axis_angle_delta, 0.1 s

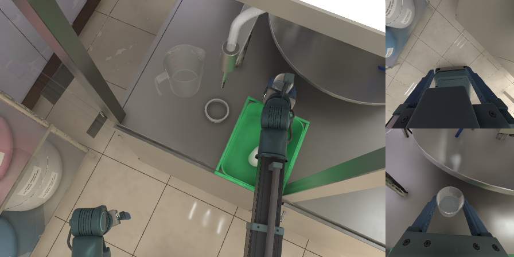R 764 -628 857, 53 -52 -67, -70 -71 -1, 59. L 559 -2 779, 0 0 -100, 0 -100 0, 80. Camera 480 -226 1791, 26 -10 -96, -35 -94 0

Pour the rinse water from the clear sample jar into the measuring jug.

right position: -0.5 1.2 1.2; rotation: -0.71 -0.70 0.00 3.6; gripper: 5.3
left position: 0.0 0.0 0.0; rotation: -0.64 -0.76 -0.06 0.1
